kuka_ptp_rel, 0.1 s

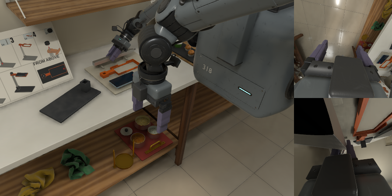R joints 88 132 -140 67 0 56 -122, 18 -769 55, 75 4 -66, -5 100 0, 24. L joints 144 -1 -114 117 -42 38 -147, 315 -58 304, 0 0 -100, 0 -100 0, 94. Torso joints 514. Base. Camera 653 338 771, -50 -61 -62, -79 61 5

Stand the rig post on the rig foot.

R: PTP_REL {A1 -3.10, A2 2.23, A3 1.48, A4 6.33, A5 0.68, A6 -3.20, A7 -0.03}
R: GRIP(0.2)
